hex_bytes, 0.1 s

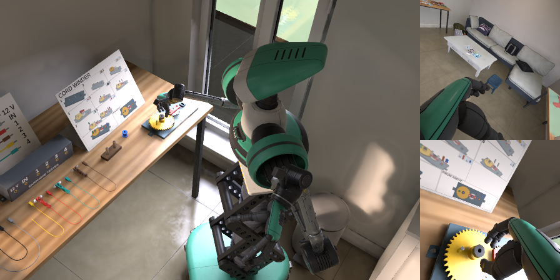R -104 1535 1649, 0 100 1, -56 0 83, 28, tips 14 23 124, 23 67 125, 6 66 124, -10 41 58, -22 41 53. L 159 1044 657, -84 53 -14, -26 -15 95, 96, tips 15 12 123, 21 -106 124, 4 -106 125, -13 -107 122, -28 -104 102. Base. Camera 1613, 6 72 69, 100 -8 0

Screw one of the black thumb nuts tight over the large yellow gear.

8008057F97FC7FD565B4D8008008008008008008008008008017F881C800800800800800800800800800000800800800800800800800800800800800800800800800800800800
